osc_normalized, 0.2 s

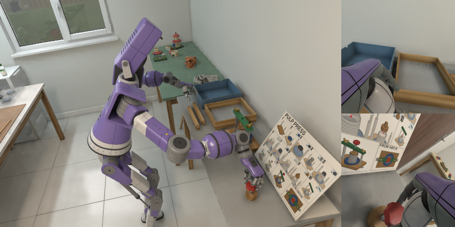R 538 -491 76, -21 -12 -97, 49 -87 1, 26, tips 15 17 124, 16 72 125, 6 44 67, -10 41 59. L 454 284 142, 22 -60 -77, -94 -34 0, 27, tips 15 -18 124, 15 -76 126, 6 -43 74, -10 -40 66. Base. Camera 158 -1215 998, 7 84 -54, 98 -16 -12

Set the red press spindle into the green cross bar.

[0.000, -0.001, 0.138, 0.000, 0.000, 0.000, 0.76, 0.000, 0.000, 0.000, 0.000, 0.000, 0.000, 0.000, 0.000, -0.011, 0.000, 0.001, -0.009, 0.000, 0.000, 0.000, 0.000, 0.000, 0.000, 0.45, 0.000, 0.000, 0.000, 0.000, 0.000, 0.000, 0.000, 0.000, 0.000, 0.000, 0.000, 0.000, 0.000, 0.000, 0.000]
